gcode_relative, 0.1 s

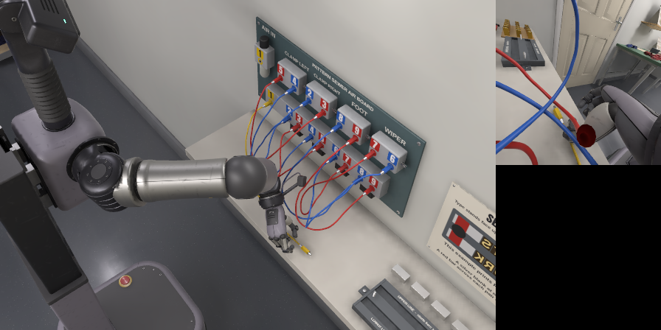R 411 -361 30, 33 -41 -85, -79 -62 0, 13, tips 15 21 90, 14 57 91, 5 37 62, -8 34 56. Base. Camera -102 -914 1269, 36 52 -77, 80 -60 -4

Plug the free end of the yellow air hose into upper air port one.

G91 G1 X3.3 Y-3.5 Z-3.2 A0.4 B1.0 C1.5 S17.4
